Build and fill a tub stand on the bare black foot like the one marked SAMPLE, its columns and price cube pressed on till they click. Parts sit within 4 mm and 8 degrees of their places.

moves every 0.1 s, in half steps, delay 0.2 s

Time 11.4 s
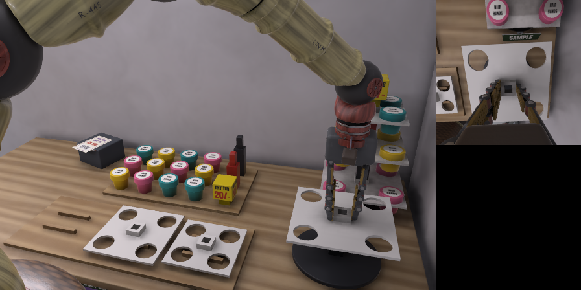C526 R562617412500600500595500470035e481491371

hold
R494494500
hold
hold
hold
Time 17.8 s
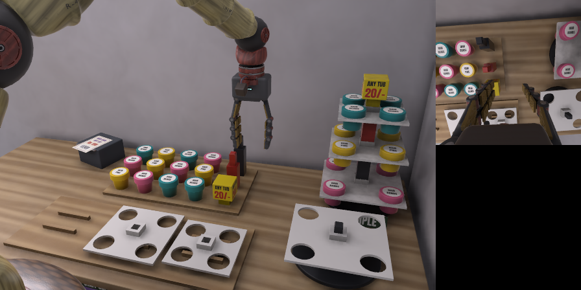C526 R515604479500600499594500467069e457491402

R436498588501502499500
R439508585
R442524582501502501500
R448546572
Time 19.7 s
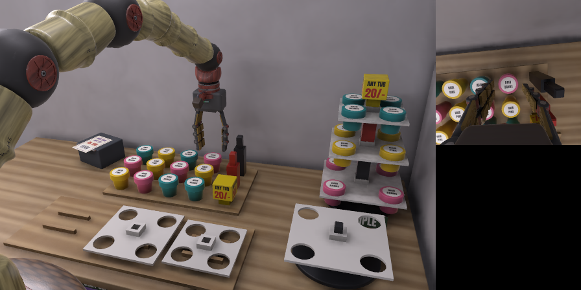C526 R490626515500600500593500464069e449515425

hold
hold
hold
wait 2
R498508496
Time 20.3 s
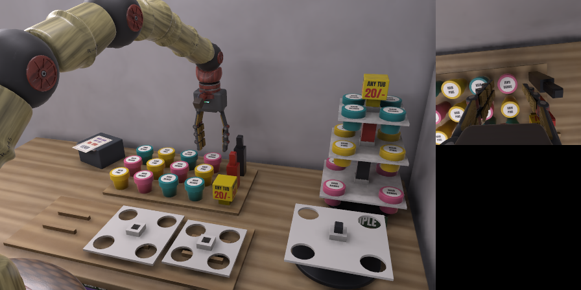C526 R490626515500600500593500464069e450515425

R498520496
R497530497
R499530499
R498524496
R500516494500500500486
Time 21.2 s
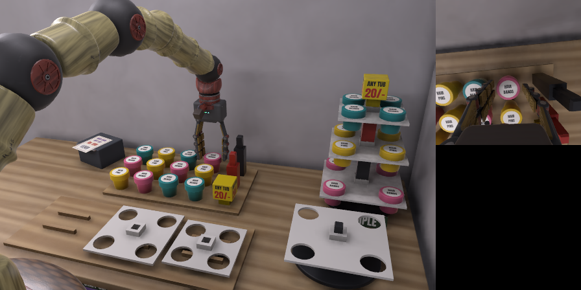C526 R490634515500600500593500464069e450519427

hold
hold
R500498497500500500496
hold
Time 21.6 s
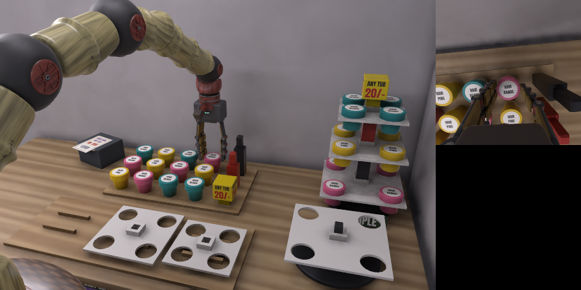C526 R490634515500600500593500464057e450519427

hold
R501480496
R501460496
R503430494
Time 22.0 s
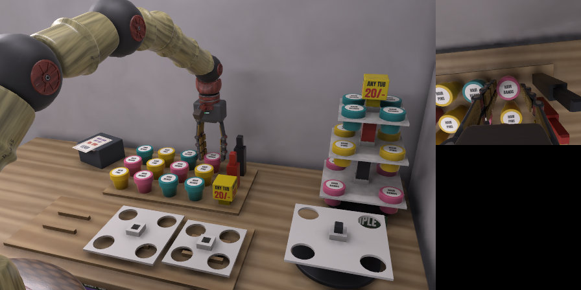C526 R490634515500600500593500464056e450519426

R504412487
R511398477
R522398463
R535410445
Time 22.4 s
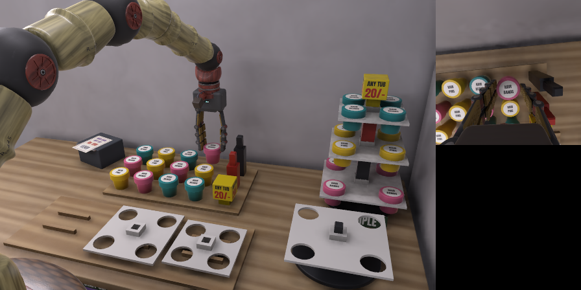C526 R490620514500600500593500464056e449509422

R546426431
R554450416
R558468409
R559486405
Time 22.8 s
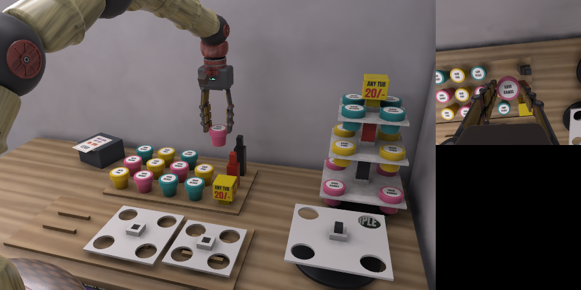C526 R498603502500600501593500464056e451496411

R561494406
R562500405
R561500406
R561498406
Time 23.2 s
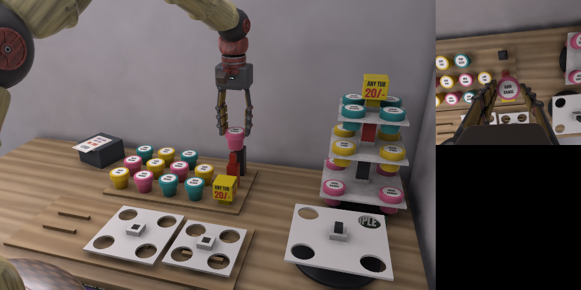C526 R511601483500600500593501464056e456489400

R559498405
R559500405
R559500405
R558502406
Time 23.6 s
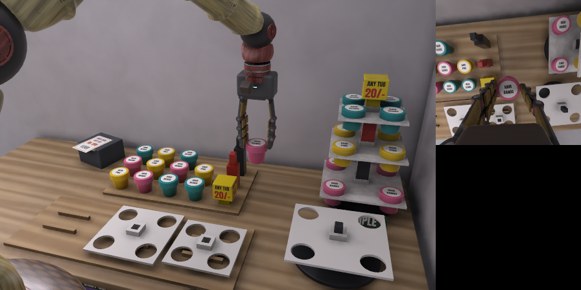C526 R524601464500600501593501464056e461485390

R560500408
R560502408
R558504406
R557504408
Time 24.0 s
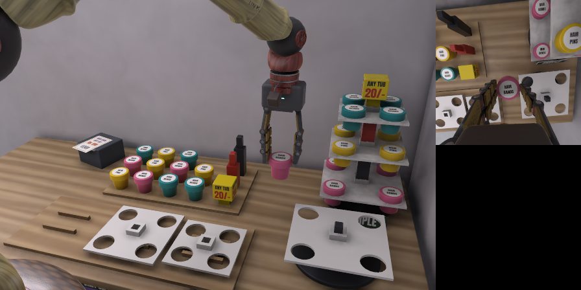C526 R538602444499600501593501464056e466484382

R557504408499498499500
R557506408
R558510406
R560512408
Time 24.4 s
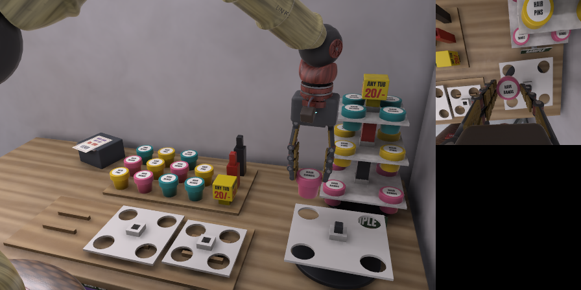C526 R551604425499600500594501465056e473484373

R558516409
R554520411
R553524415
R543530428
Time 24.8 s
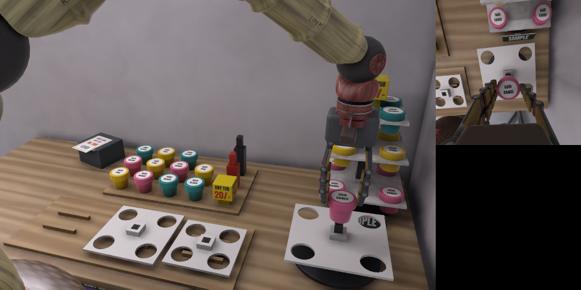C526 R564608406499600500594501465056e480487366

R534534444
R520530467
R507524484
R498510496
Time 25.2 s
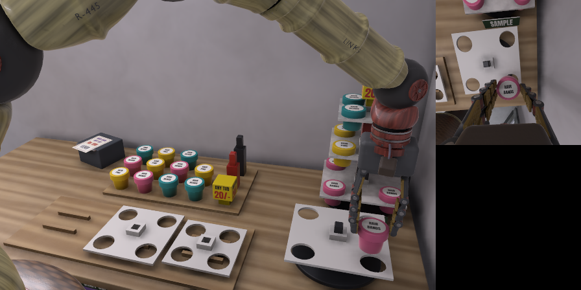C526 R573615392499600500594501465056e487492361

R496500499
hold
hold
hold
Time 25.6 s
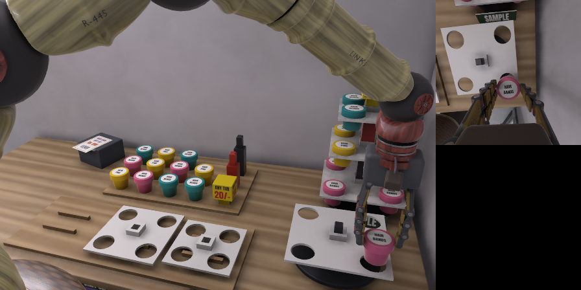C526 R573618391500600500594500465056e487493361

hold
R494496500
R493496502
hold
hold
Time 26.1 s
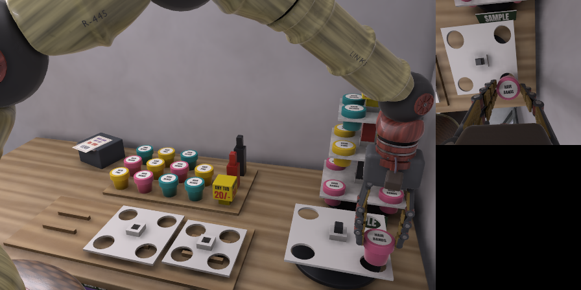C526 R573618391500600500594500465056e487493361

hold
hold
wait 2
R497506500
R497518500
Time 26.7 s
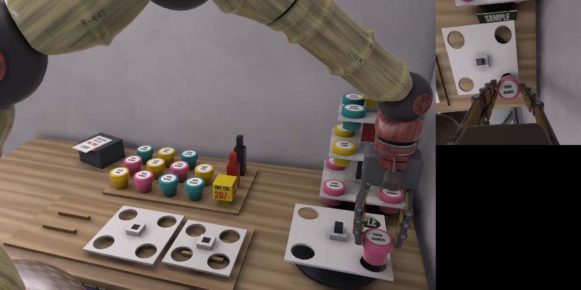C526 R573618391500600500594500465056e487493361

R497530500
R499530499
R499530499
R497528500
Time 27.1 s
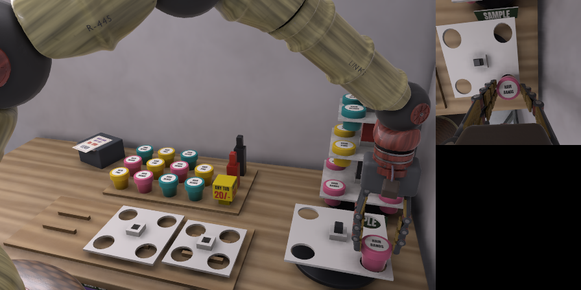C526 R573624391500600500594500465056e489496362

R497522500
R497514500501500499512
hold
hold
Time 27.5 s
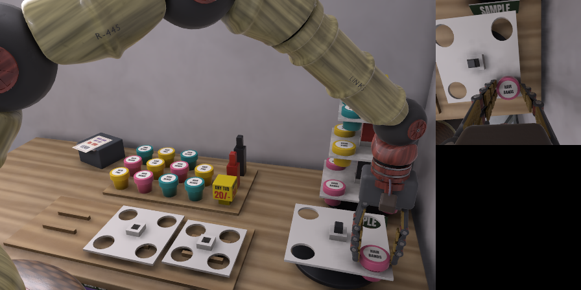C526 R573629392500600500594500465056e491499363

hold
R497496497
hold
hold
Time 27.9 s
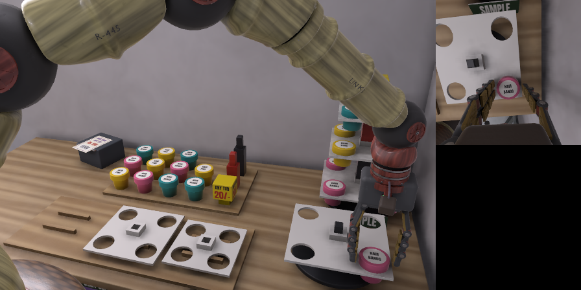C526 R573630391500600501594500465069e491499362

R497496500
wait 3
R496480499
R494462500
R488446510
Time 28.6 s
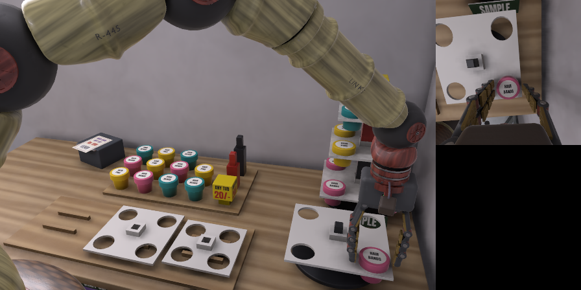C526 R573629391500600500594500465069e490498362

R472444523
R452452545
R434466564
R422480577
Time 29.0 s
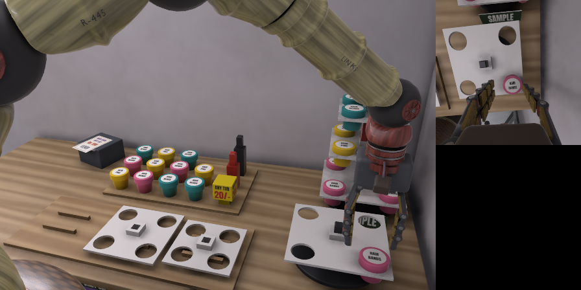C526 R568618396500600501594500465069e484491364

R420486579
R420490579
R419494577
R419498577
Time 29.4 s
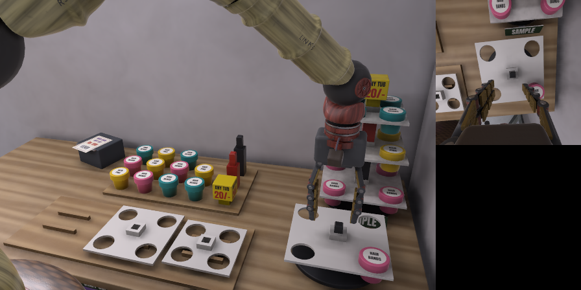C526 R552616413501600500594499465069e475486370

R420500579
R420502579
R419502580
R419504580
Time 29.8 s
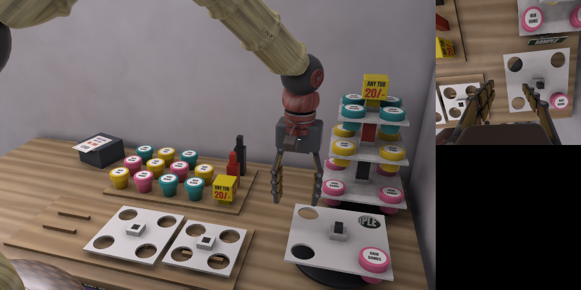C526 R535616429501600500594499465069e466484378

R420504579
R420506579
R420506579
R420506579
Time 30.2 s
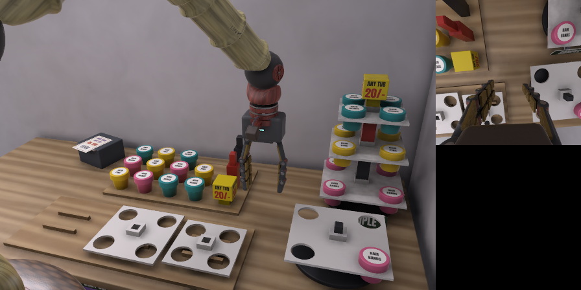C526 R519618446501600500594499465069e459484386

R420506579
R420508579501502501500
R420510576
R422510577
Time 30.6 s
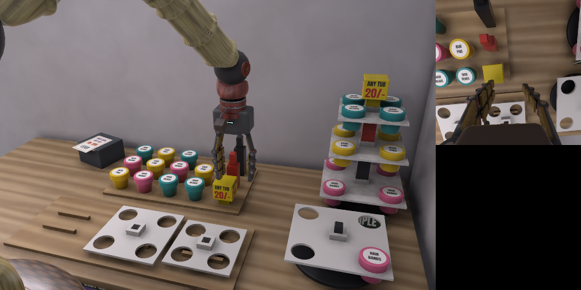C526 R502620463501600500593499464069e452486395

R422508577
R422508577
R423506579
R423508579
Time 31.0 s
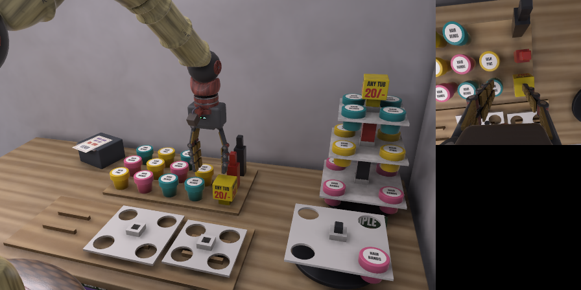C526 R485623480501600499593499464069e445490404

R424510574
R433508566
R446504554
R463502536
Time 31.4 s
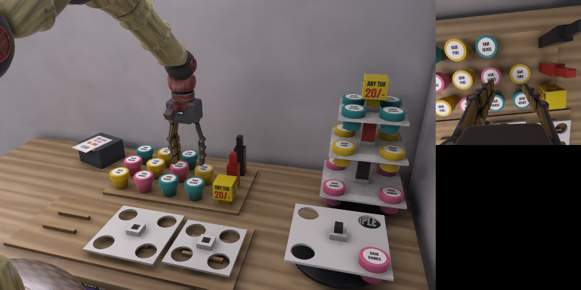C526 R469626496501600499593499464069e438496414

R478500520
R489498509
hold
hold
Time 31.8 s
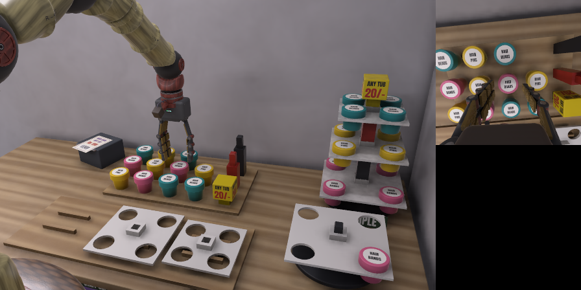C526 R463626502500600500593500464069e435498417

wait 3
R504496496
R505496494
hold
hold
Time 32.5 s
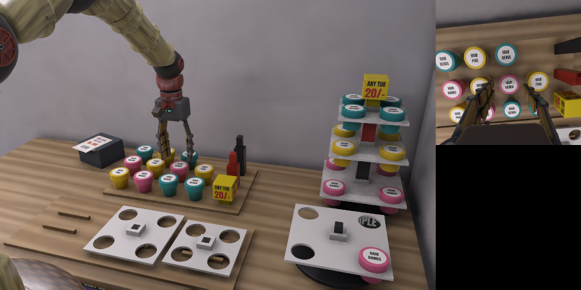C526 R464626502500600500593500464069e436498417

hold
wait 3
R500508497
R501518499
R501528499
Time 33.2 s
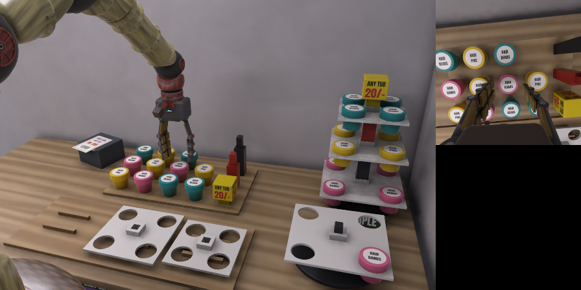C526 R464626501500600500593500464069e436498417

R501528499
R500522494
R500510497500500500486
R500504497
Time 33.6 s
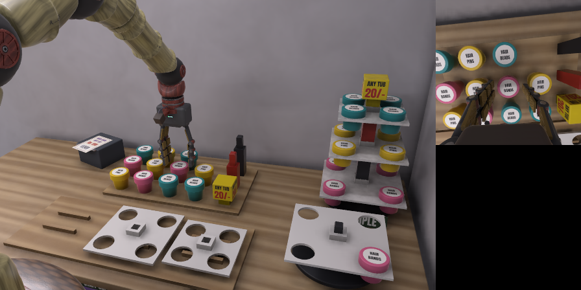C526 R464633502500600500593500464069e436502419

R500502497
hold
hold
hold
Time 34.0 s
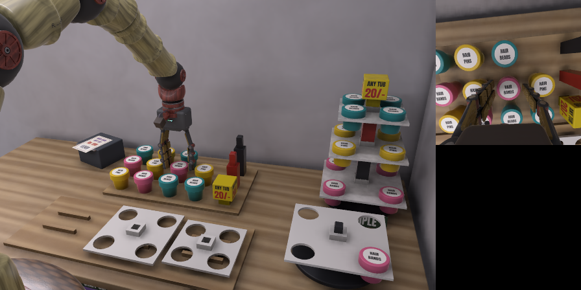C526 R464634502500600500593500464063e437503419

R501496496500500500496
hold
hold
hold
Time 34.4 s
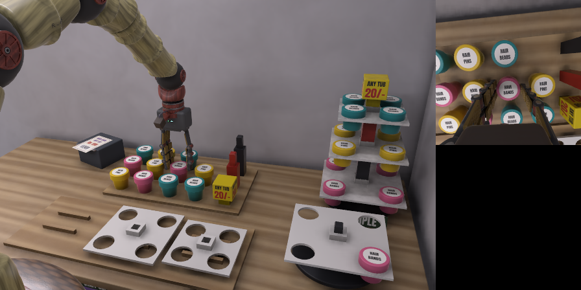C526 R464634501500600499593500464057e437502419

R501478499
R503456497
R508428491
R518412481
R539410465
